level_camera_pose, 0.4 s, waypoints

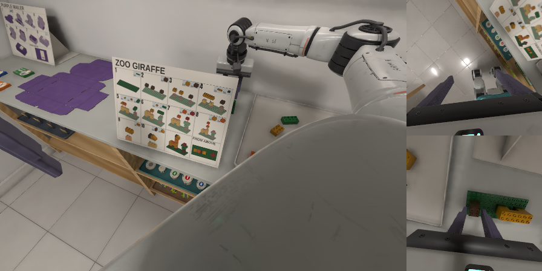R 122 429 575, 3 99 12, -97 0 25, 42. L -277 204 61, 0 100 0, 80 0 60, 128. Base. Head -37 52. Camera 499, 0 78 62, 100 0 0
R530607394503599512403500525042 L431551265500600500580500560128 B500500500 E500500

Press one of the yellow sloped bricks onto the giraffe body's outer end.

R531605393503599512404500527042
